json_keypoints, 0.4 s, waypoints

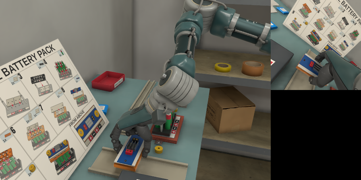R 489 122 58, 0 -1 -100, 100 3 0, 50, tips 15 14 124, 23 78 125, 6 78 125, -10 42 56, -22 41 51. Base. Camera 289 666 517, 30 -85 -44, -94 -33 0
{"arm": {"points": [488.7, 122.5, 178.1, 453.8, 120.5, 58.1, 523.4, 122.8, 58.0], "thumb": [14.9, 13.5, 124.2], "index": [23.4, 78.1, 125.2], "middle": [6.0, 78.2, 125.1], "ring": [-10.2, 41.8, 56.2], "little": [-21.8, 41.4, 51.2]}, "base": [0.0, 0.0, 0.000]}

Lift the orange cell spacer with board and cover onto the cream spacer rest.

{"arm": {"points": [488.6, 122.1, 142.1, 461.3, 120.5, 22.0, 516.2, 122.3, 22.1], "thumb": [14.9, 35.5, 120.2], "index": [22.5, 65.9, 123.3], "middle": [5.7, 66.0, 122.1], "ring": [-10.2, 42.8, 55.2], "little": [-21.2, 41.0, 51.5]}, "base": [0.0, -0.1, 0.000]}
